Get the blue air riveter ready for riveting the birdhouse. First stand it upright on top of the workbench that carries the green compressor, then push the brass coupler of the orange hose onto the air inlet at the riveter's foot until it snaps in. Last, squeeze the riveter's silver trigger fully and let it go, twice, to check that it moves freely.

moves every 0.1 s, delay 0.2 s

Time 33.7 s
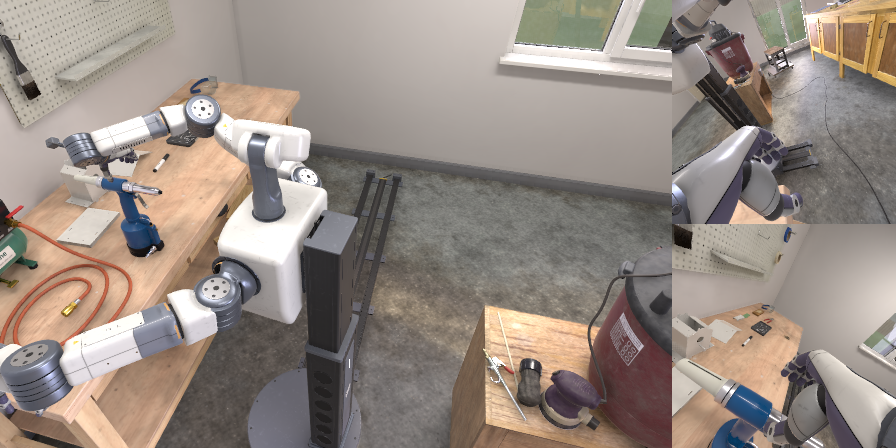C541 R334688532487596526519477595067t515506624i521588626m504588626r487588622l472590608e409646534 L321749369500596472400500502056t515489624i521417626m504418625r488417622l472414609e366684355

hold
hold
hold
R500500501
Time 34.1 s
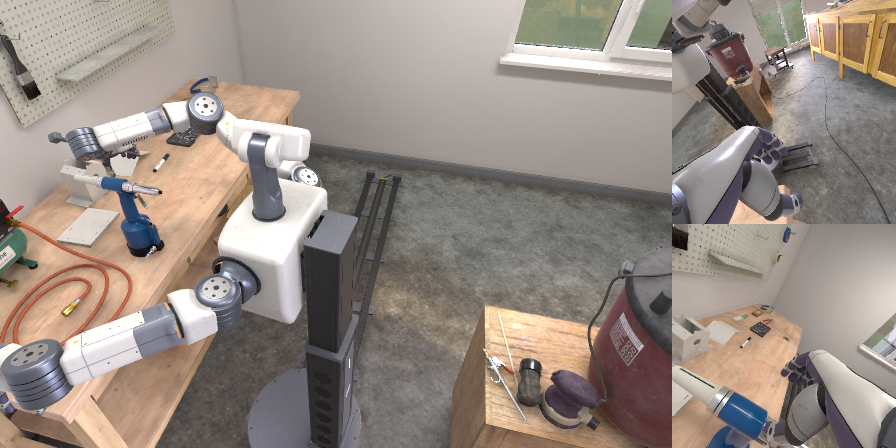C541 R334688533487596526519477595067t515506624i521588626m504588626r487588622l472590608e409645534 L321749369500596472400500502056t515489624i521417626m504418625r488417622l472414609e366684355

R499501502
R498501502
hold
hold
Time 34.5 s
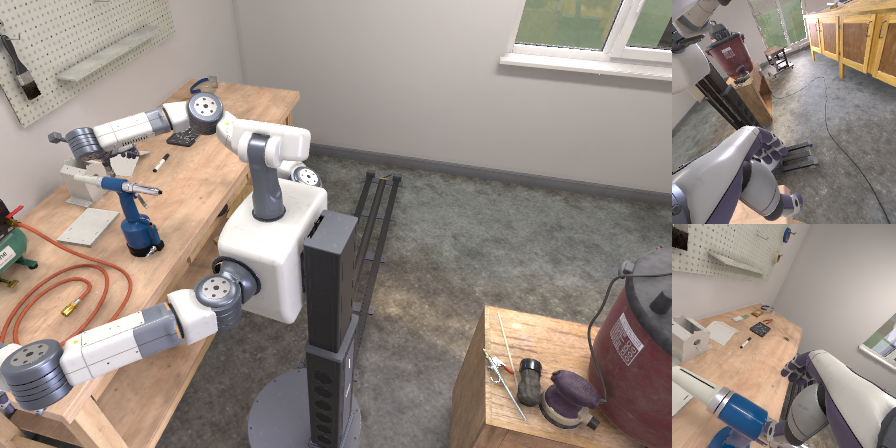C541 R334688534487596526519477595067t515506624i521588626m504588626r487588622l472590608e409646535 L321749369500596472400500502056t515489624i521417626m504418625r488417622l472414609e366684355

hold
B500500499
B500499492
B500498479
R500501501 B501496463
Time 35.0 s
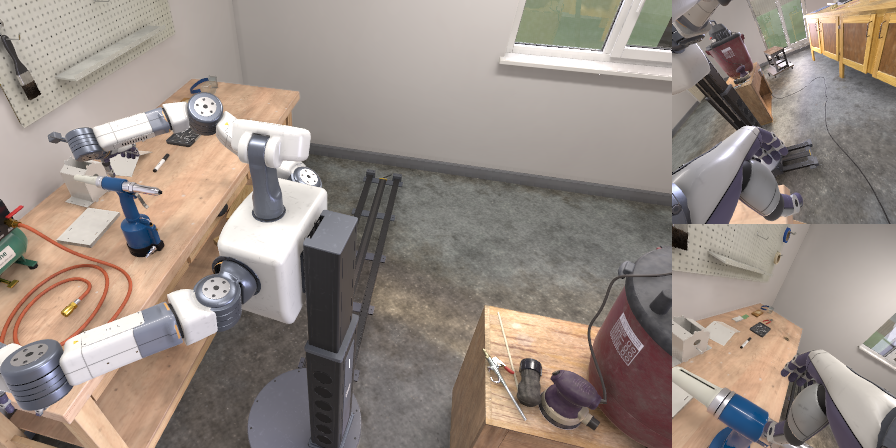C541 R335688535488596526520477595067t515506624i521588626m504588626r487588622l472590608e410646535 L320749371499596472400500503056t515489624i521417626m504418625r488417622l472414609e365684355

B501494449
L500499503500500500500 B501492438
B502491429
B503491424
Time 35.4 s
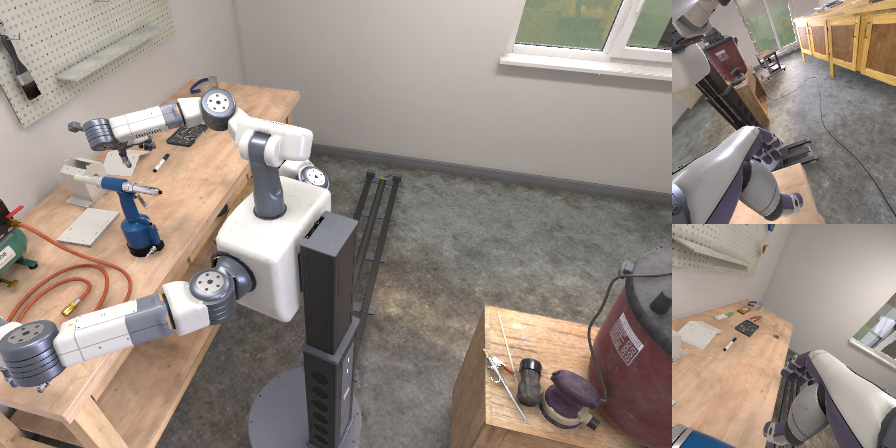C541 R347688554491596527532477592067t515506624i521588626m504588626r487588622l472590608e422646545 L312749393496596472401500516056t515489624i521417626m504418625r488417622l472414609e355684373

B502491423
B502492426
B503493432
B504494441
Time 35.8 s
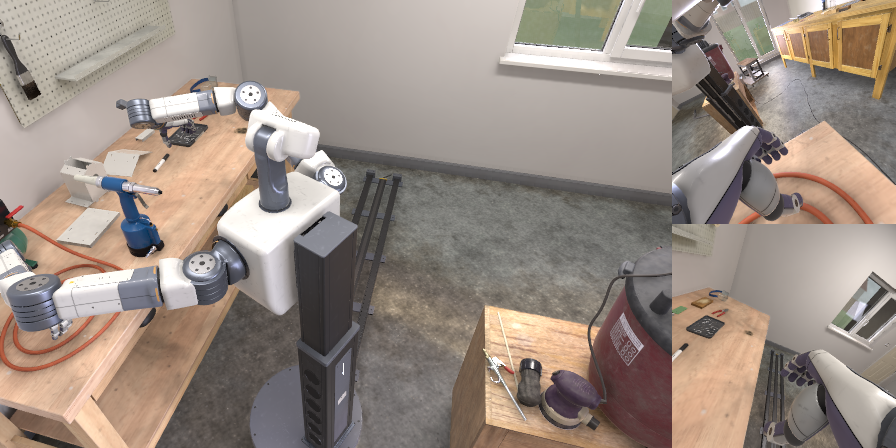C541 R378688586497596528553477582067t515506624i521588626m504588626r487588622l472590608e445646557 L305749438490596474408501539056t515489624i521417626m504418625r488417622l472414609e342684404

B503495453
B502497468
B501499483
hold
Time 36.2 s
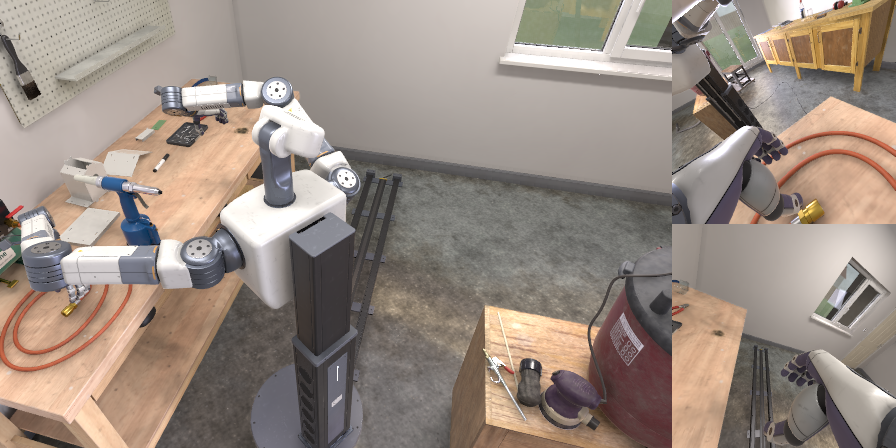C541 R395688599501596528562477575067t515506624i521588626m504588626r487588622l472590608e461646563 L305749461486596475413500550056t515489624i521417626m504418625r488417622l472414609e337684425

hold
hold
hold
hold
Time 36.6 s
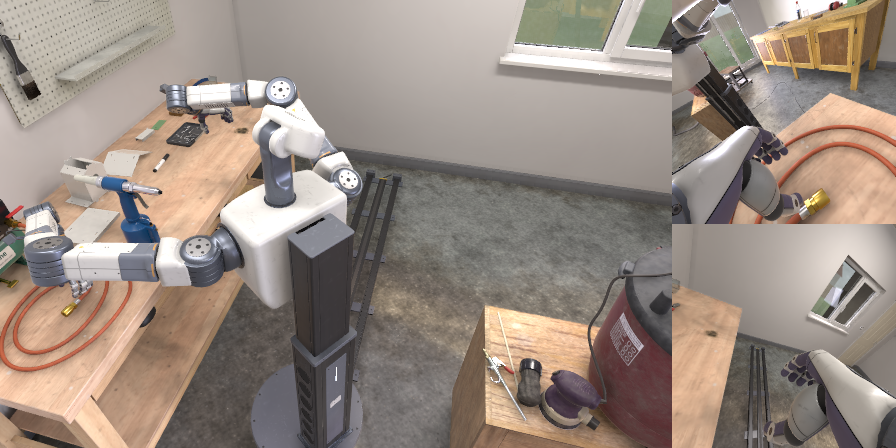C541 R395688598501596529563477574067t515506624i521588626m504588626r487588622l472590608e461646563 L305749460486596476413500550056t515489624i521417626m504418625r488417622l472414609e337684426

hold
hold
hold
R498503498499496501500 L499502500t500495500i500505500m500505500r500505500l500504500
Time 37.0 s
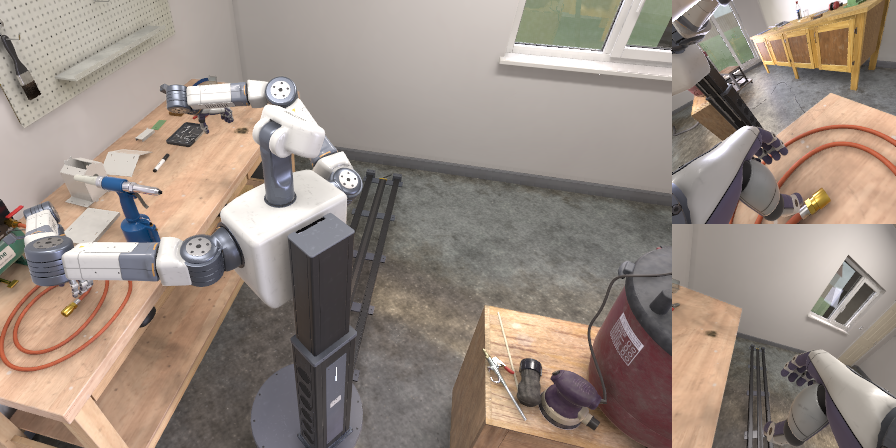C541 R395688599501596529563477574067t515506624i521588626m504588626r487588622l472590608e461646563 L305749461486596476413500550056t515489624i521417626m504418625r488417622l472414609e337684426

R496507496498492503500 L498503500
R494510494497488505500 L498504501t500499500i500501500m500501500l500504500
R492513492496485505500 L498504501t500493499i500502499m500501500l500502500
R490514490495483506500 L498505500t500501500i500501500m500499500
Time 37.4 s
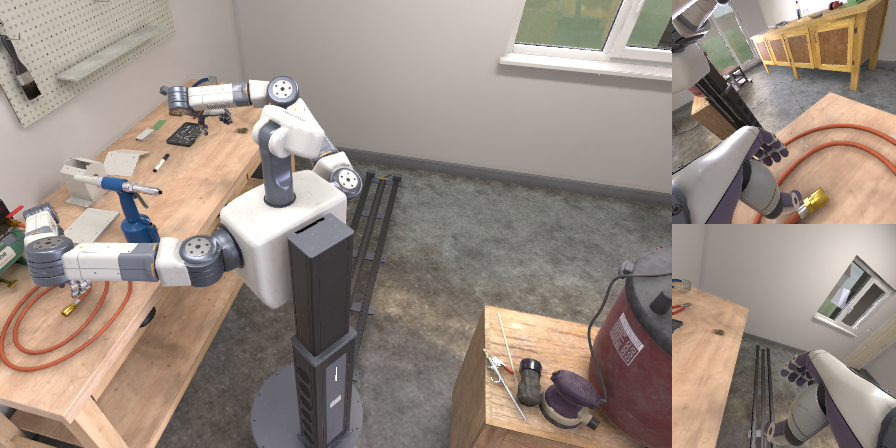C541 R394690597495596527556481580067t515506624i521588626m504588626r487588622l472590608e464646565 L304750461486596476413500550049t515485624i521421626m504422625r488421622l472418609e337684427

R489516489495481506500 L498505500500499500500t500495500i500504500m500502500
R489516490495481507500 L498504500t500502500i500501500m500501500
R490516490495481507500e519505513 L498504501t500501500
R490515490495481507500 L498504501i500499500
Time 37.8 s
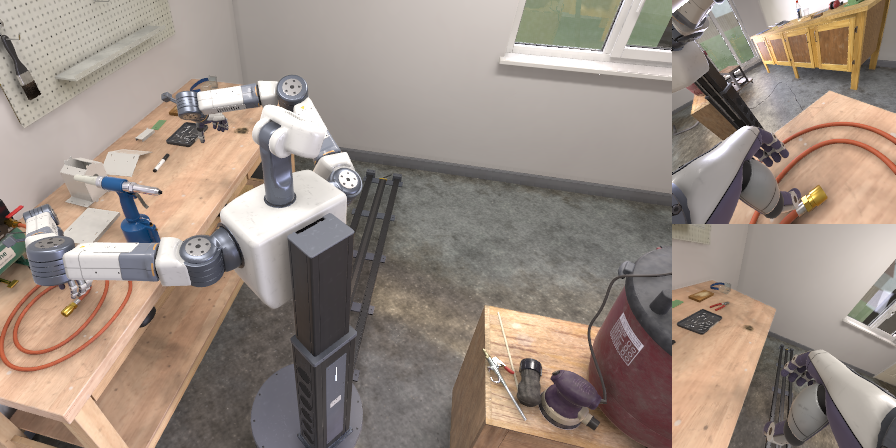C541 R389697593482597518536490593067t515506624i521588626m504588626r487588622l472590608e471648571 L304752461487596476413500549044t515482624i521424625m504422625r488421622l472420609e337685428

R490515490495481507500 L498505501i500499500
R489516490495481507500 L497505500501500500500
R489517491495481507500 L497505500
R489516490495481507500 L497505500
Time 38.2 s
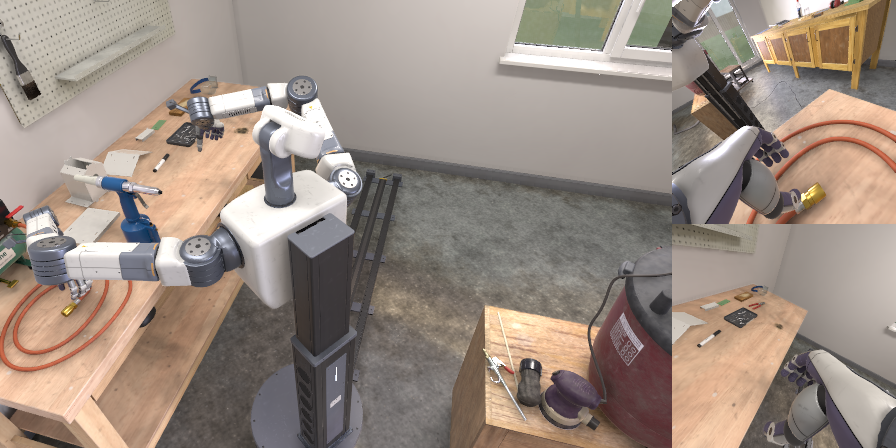C541 R385702589470595505512498599067t515506624i521588626m504588626r487588622l472590608e478652576 L303754461487596476413500549047t515484624i521423625m504422625r488421622l472420609e337686429

R489516491495482507500 L497506500500499500500
R489516491495482507500e512514510 L497506500
R489516491495481507500 L497506501
R489516490495481507500 L497506501
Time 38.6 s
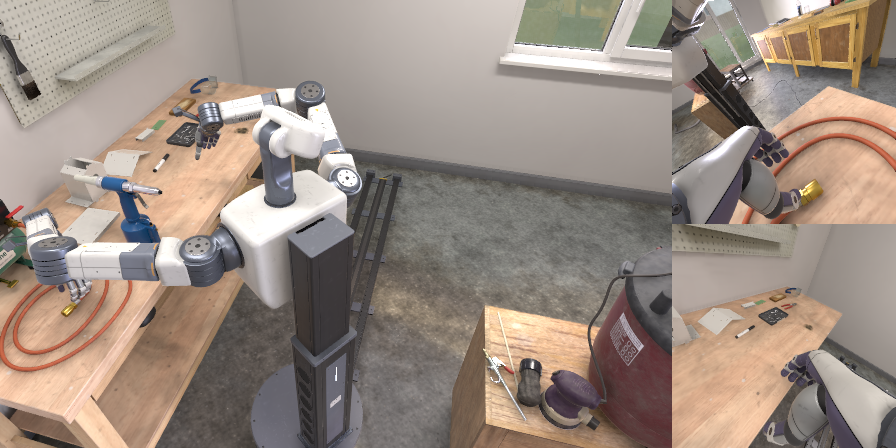C541 R380709584462592490486505599067t515506624i521588626m504588626r487588622l472590608e483658581 L301756461487596476413500548047t515484624i521423625m504422625r488421622l472420609e337687430

R488516490495481507500 L497507501
R488518490495482506500 L497507501
R487518490495482507500 L496507500
R486519488495482507500 L496506500501499500500
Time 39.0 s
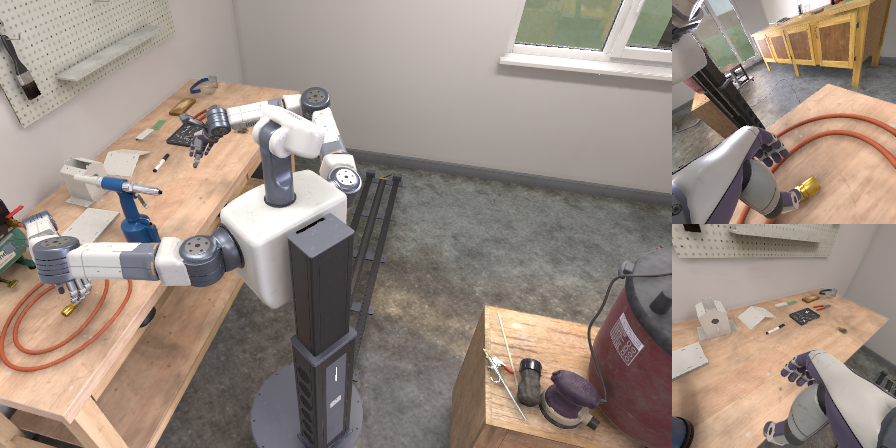C541 R375715580459587474461509592067t515506624i521588626m504588626r487588622l472590608e487666584 L300759462487596476413500548047t515484624i521423625m504422625r488421622l472420609e337689432

R485520486495481507500 L497506500
R484522484495481507500e495523503 L498505500
R483524483495482507500 L498505500
R482526481496482507500 L498504501
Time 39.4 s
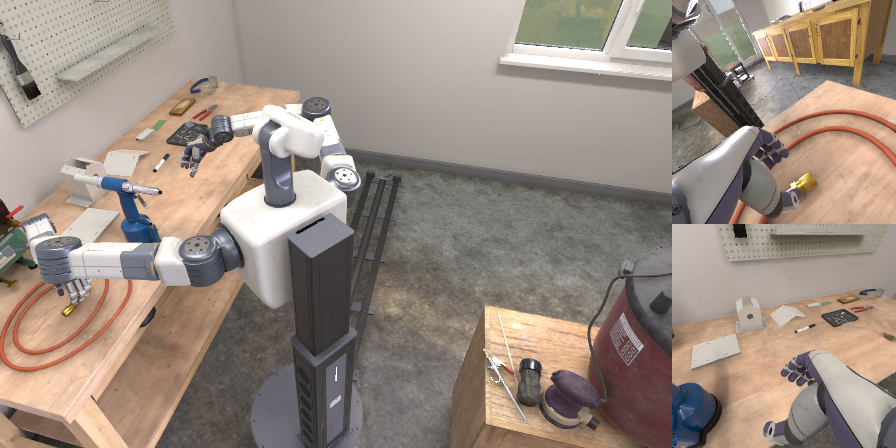C541 R369723574460581458438510578067t515506624i521588626m504588626r487588622l472590608e486675586 L299761462487597477412500548047t515484624i521423625m504422625r488421622l472420609e337690433

R481527479496482507500 L498504501
R480528477495481507500 L498503501
R479529476495481507500 L498503500
R478531474495481507500 L498503500
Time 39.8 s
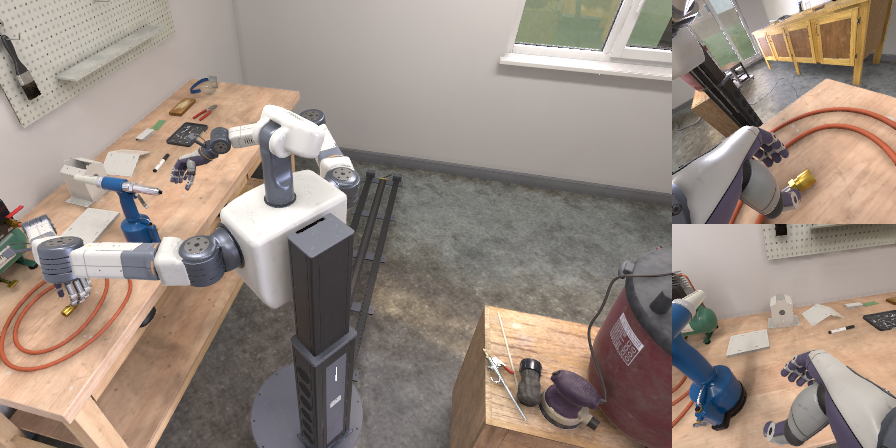C541 R362733565465575443420508559067t515506624i521588626m504588626r487588622l472590608e481688586 L298762462487597477412500548047t515484624i521423625m504422625r488421622l472420609e337691435

R478532473495481507500 L498504500500499500500
R479531474496482506500 L498504500
R481528477497484506500 L499503500
R485522482497488505500 L499503500
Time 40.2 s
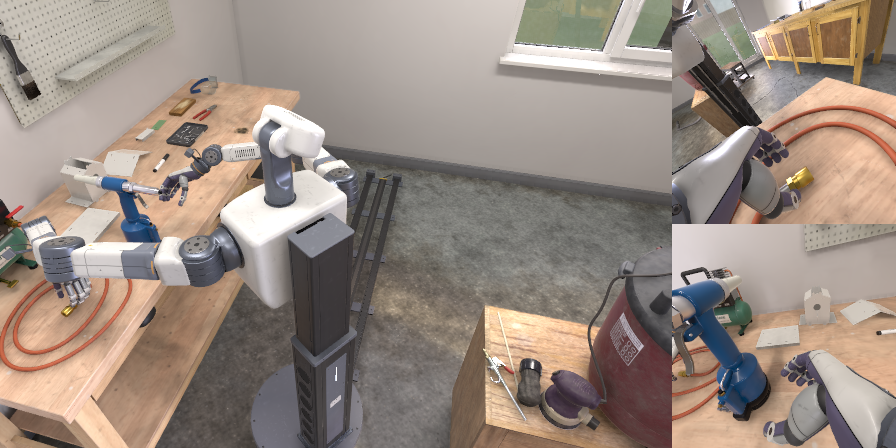C541 R354745554475568431407504537067t515506624i521588626m504588626r487588622l472590608e471707580 L298764462488597477412500547047t515484624i521423625m504422625r488421622l472420609e337692436

R489515487498491504500 L499503500
R494508493 L499502500
R498503497500498501500
hold
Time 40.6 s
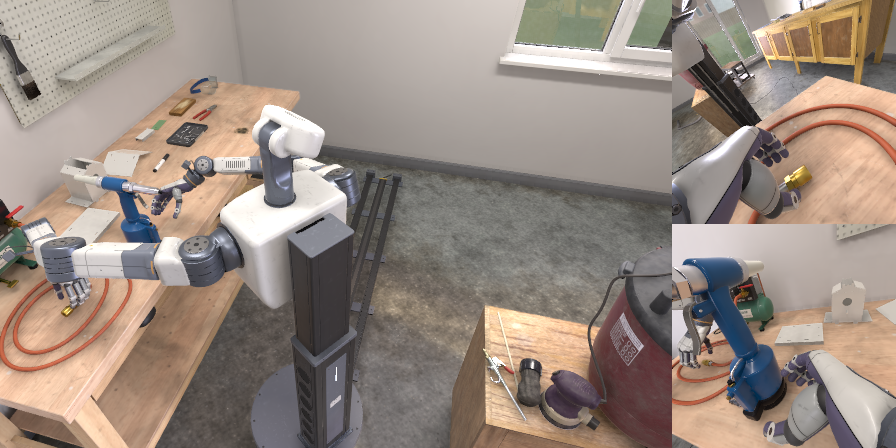C541 R349751548482565426403500524067t515506624i521588626m504588626r487588622l472590608e464716573 L297765462487597477412500547047t515484624i521423625m504422625r488421622l472420609e337693436

hold
hold
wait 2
L499500502
L499501502
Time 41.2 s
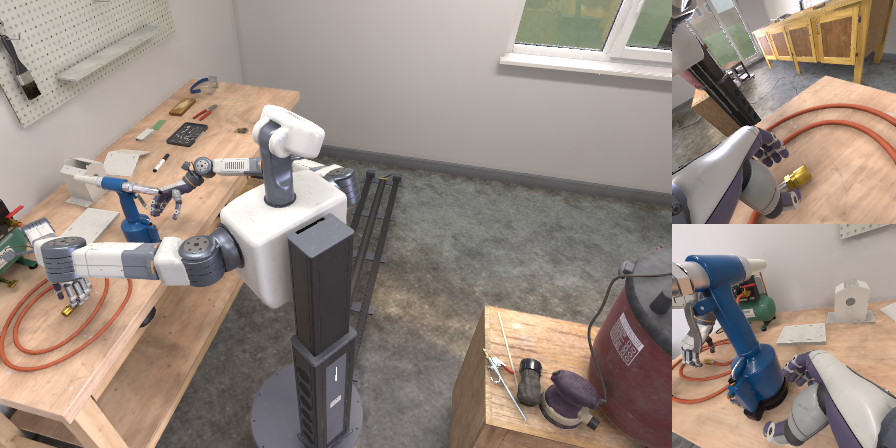C541 R349751548482564426403500524067t515506624i521588626m504588626r487588622l472590608e464716573 L297765462487597477412500547047t515484624i521423625m504422625r488421622l472420609e337693436

hold
hold
hold
L500505499500501500500
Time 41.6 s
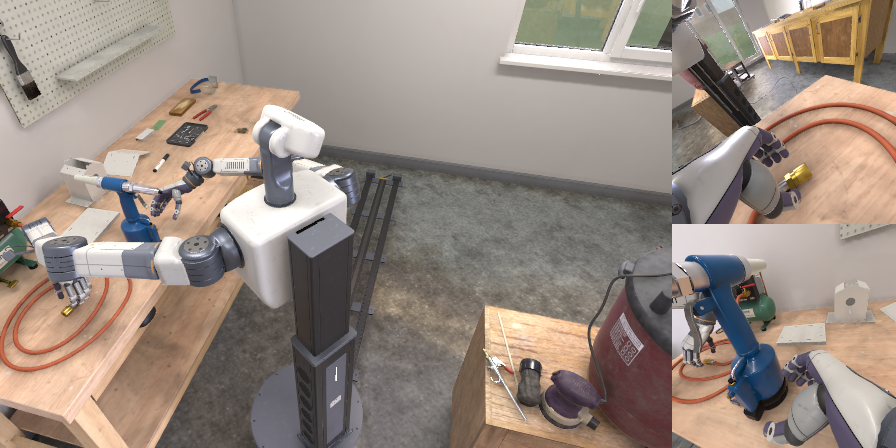C541 R349751548482564426403500524067t515506624i521588626m504588626r487588622l472590608e464716573 L297765462487597477412500547047t515484624i521423625m504422625r488421622l472420609e337693437

L500511498500502499500
L500514498
L499512499
L500511500
L500510501
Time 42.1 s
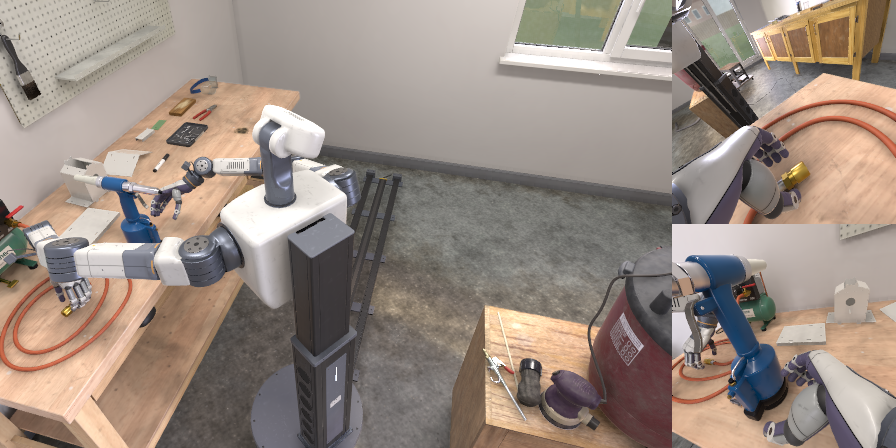C541 R349751548482564426403500524067t515506624i521588626m504588626r487588622l472590608e464716573 L297770462488597477413501549047t515484624i521423625m504422625r488421622l472420609e337696438

L500506501
hold
hold
hold
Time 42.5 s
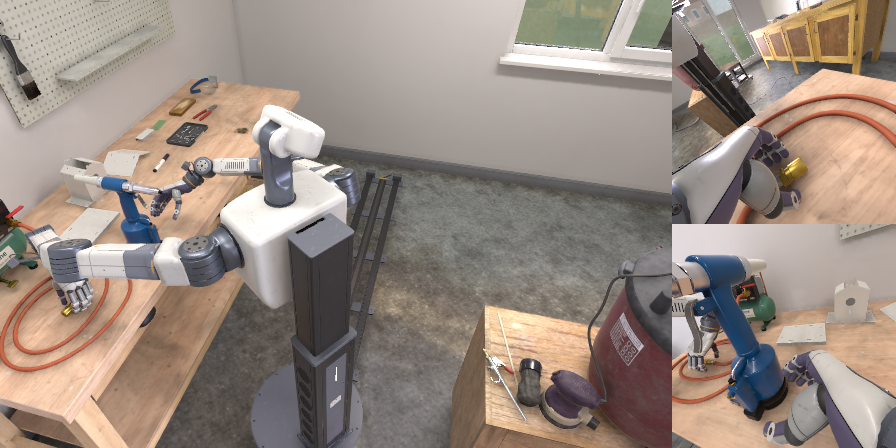C541 R349751548481564426403500524067t515506624i521588626m504588626r487588622l472590608e464716573 L297772462488597477413501549047t515484624i521423625m504422625r488421622l472420609e338697440

Lt500495500i500505500m500504500r500505500l500504500
hold
Li500505500m500504500r500505500l500504500
Lt500496500i500505500m500504500r500505500l500504500
Li500505500m500504500r500505500l500504500
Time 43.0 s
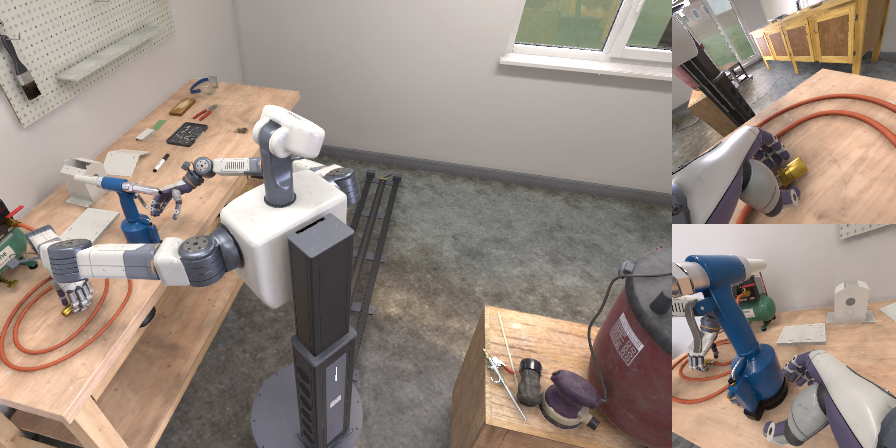C541 R349751548481564426403500524067t515506624i521588626m504588626r487588622l472590608e464716573 L297772462488597477413501549038t515480624i521427625m504426625r488426622l472423609e338697439

Lt500497500i500505500m500504500r500505500l500504500
Lt500497500i500505500m500504500r500505500l500505500
Lt500497500i500505500m500504500r500505500l500505500
Lt500496500i500505500m500504500r500505500l500505500
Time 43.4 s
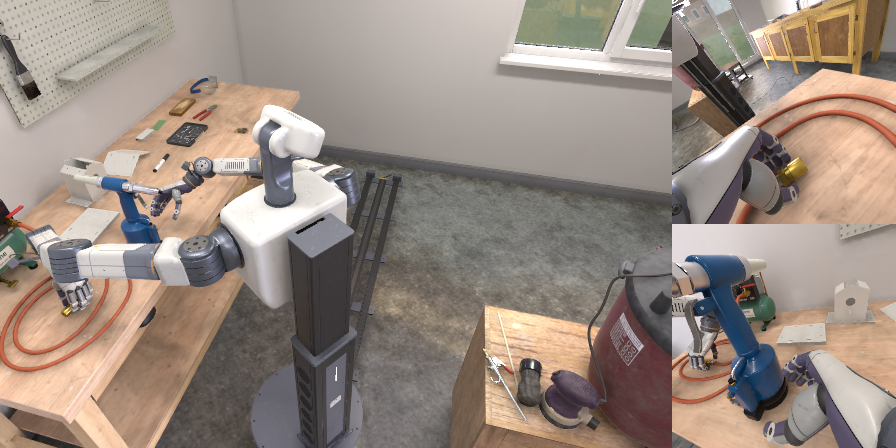C541 R349751548482564426403500524067t515506624i521588626m504588626r487588622l472590608e464716573 L297772462488597477413501549029t515476624i521433625m504431625r488432622l472429609e338697439

Lt500496500i500505500m500504500r500505500l500505500
Lt500496500i500505500m500504500r500505500l500506500
Lt500501500i500500499m500504500r500505500l501506500
L500501500i500499499m500504500r500505500l501506500
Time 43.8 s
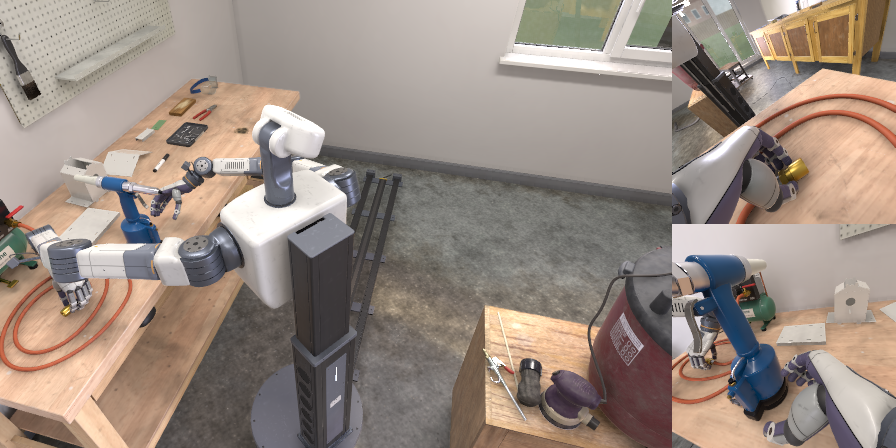C541 R349751548481564426403500524067t515506624i521588626m504588626r487588622l472590608e464716573 L297772462488597477413500549022t515474624i521438626m504436625r488439622l472435609e338697439

Lm500504501r500505500l500506500
Lm500504500r500505500l500506500
Lt500498500i500499500m499500500r500501500l500502500
Lt501484496i500506498m500502498r500498500l500498500
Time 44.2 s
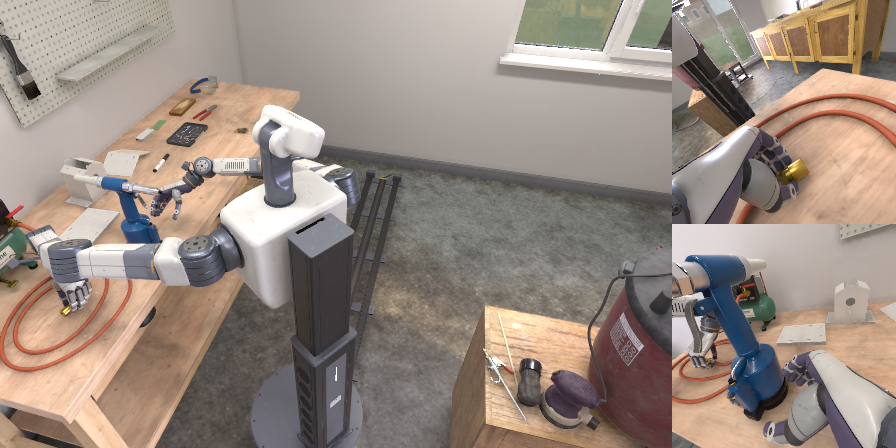C541 R349751548482564426403500524067t515506624i521588626m504588626r487588622l472590608e464716573 L297772462488597477413500549022t515475624i521437625m504440626r488445622l472443610e338697439

Lt502471491i499513496m500506497
Lt504465485i499518494m501510495
Lt503468486m501511495
Lt503468486i499520492m501513494r500501500l500501500
